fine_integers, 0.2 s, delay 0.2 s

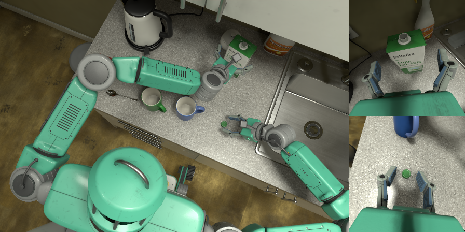R 414 -243 49, 14 71 -69, 98 -20 -1, 48. L 632 -183 180, 84 -30 -45, -34 -94 0, 116. Base. Camera 147 -102 1043, 23 7 -97, 30 -95 0
41385,-24336,4887,-19400,-15854,-8203,4827,63186,-18278,17984,24978,-4303,15334,11597,0,0,0

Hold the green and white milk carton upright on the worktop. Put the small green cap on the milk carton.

41793,-23224,2379,-19416,-15855,-8165,3825,66523,-19551,12910,25015,-4313,15382,10097,-2,-4,0
